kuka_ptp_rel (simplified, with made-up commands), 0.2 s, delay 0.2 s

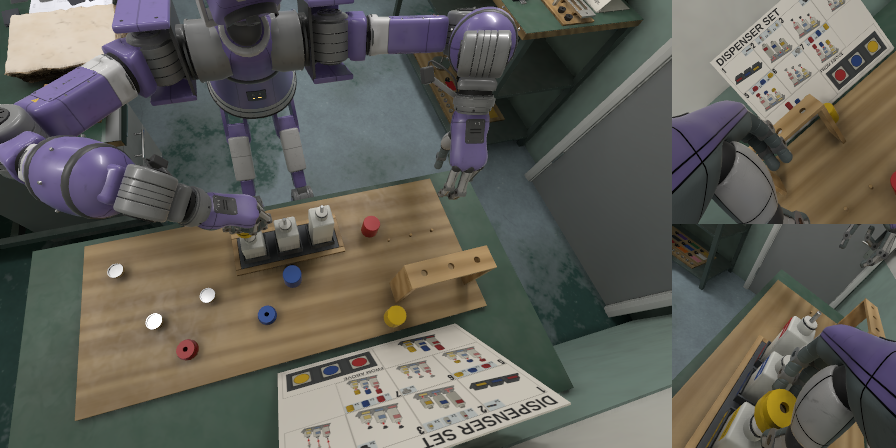R joints 131 49 -87 106 119 -67 -35, 465 -82 156, 0 0 -100, 0 100 0, 34, tips 15 21 124, 24 70 125, 6 70 125, -10 42 56. L joints 143 78 -82 112 90 -81 25, 488 322 239, 0 0 -100, -98 18 0, 50, tips 15 -14 124, 23 -80 126, 7 -80 125, -10 -40 66. Torso joints 346. Base. Camera 767 -14 766, -39 17 -90, 26 96 7

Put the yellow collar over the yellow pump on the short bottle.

R: PTP_REL {A1 -0.64, A2 -0.56, A3 -0.12, A4 -1.06, A5 0.22, A6 -0.21, A7 -0.50}
R: GRIP(19.3)
